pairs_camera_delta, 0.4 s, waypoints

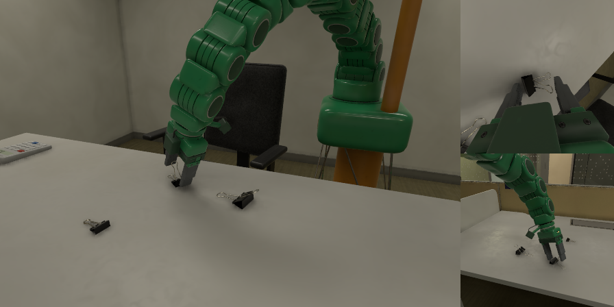R -126 41 710, -29 73 63, -59 -65 48, 63. Camera 1084, 1 -93 -37

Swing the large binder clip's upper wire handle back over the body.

position x=+9 y=+10 z=-6 rotation rx=-20.9 ry=+6.5 rz=-16.9
